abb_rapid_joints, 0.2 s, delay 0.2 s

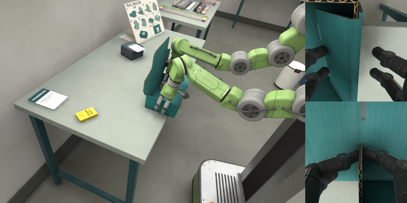R joints 6 12 33 54 34 -115 -46, 577 -273 818, 7 -8 -99, 22 97 -7, 0, tips 18 1 139, 18 14 144, -18 76 147, -18 -38 146. L joints -23 20 25 58 34 -112 -42, 589 -15 848, 19 -4 -98, 20 98 0, 64, tips 18 30 147, 18 -49 146, -18 -51 147, -18 30 147. Torso joints 730. Base. Camera 597 739 1506, 4 -76 -65, -98 -17 13
T_ROB_R: MoveAbsJ [6.3,11.7,33.1,53.7,33.9,-115.5,-45.9], vmax, fine, tool0;
T_ROB_R: g_MoveTo 0.0;
T_ROB_R: Set_thumb [18.2,0.6,139.0];
T_ROB_R: Set_index [18.4,14.3,143.8];
T_ROB_R: Set_middle [-18.4,75.8,147.1];
T_ROB_R: Set_ring [-18.4,-37.6,146.2];
T_ROB_L: MoveAbsJ [-23.5,19.8,24.6,57.9,34.2,-111.6,-42.1], vmax, fine, tool0;
T_ROB_L: g_MoveTo 63.6;
T_ROB_L: Set_thumb [18.4,30.4,146.7];
T_ROB_L: Set_index [18.4,-49.3,146.4];
T_ROB_L: Set_middle [-18.4,-50.8,146.7];
T_ROB_L: Set_ring [-18.4,30.3,146.8];
Set_torso [730.0];
Set_base [0.0,0.0,0.0];

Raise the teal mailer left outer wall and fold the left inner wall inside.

T_ROB_R: MoveAbsJ [4.3,13.8,30.0,50.9,29.3,-113.6,-44.8], vmax, fine, tool0;
T_ROB_R: Set_thumb [18.3,10.1,132.9];
T_ROB_R: Set_index [18.4,0.3,139.2];
T_ROB_R: Set_middle [-18.4,71.5,148.5];
T_ROB_R: Set_ring [-18.4,-38.1,146.5];
T_ROB_L: MoveAbsJ [-26.1,9.2,22.3,70.6,17.6,-91.0,-47.8], vmax, fine, tool0;
T_ROB_L: g_MoveTo 55.1;
T_ROB_L: Set_thumb [18.4,22.1,146.6];
T_ROB_L: Set_index [18.4,-47.8,146.5];
T_ROB_L: Set_middle [-18.4,-50.7,146.8];
T_ROB_L: Set_ring [-18.4,22.3,146.8];
Set_torso [728.8];
Set_base [0.0,-0.1,0.0];
